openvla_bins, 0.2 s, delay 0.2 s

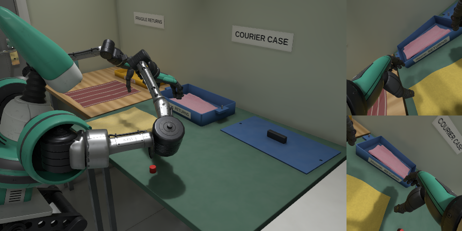R -27 -65 1263, 10 88 47, 79 -35 50, 81, tips 15 -1 125, 21 94 126, 4 95 126, -12 95 121, -28 96 107. L -156 -131 1411, 10 88 47, -78 37 -51, 81, tips 15 1 124, 21 -94 126, 4 -95 125, -12 -95 122, -27 -94 107. Base. Camera 601, -2 -91 -42

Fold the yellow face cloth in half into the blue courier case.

99 136 117 125 125 131 218 128 128 128 128 128 128 128 128 128 128 128 128 128 128 128 99 136 116 126 126 132 216 128 128 128 128 128 128 128 128 128 128 128 128 128 128 128 128 128 128
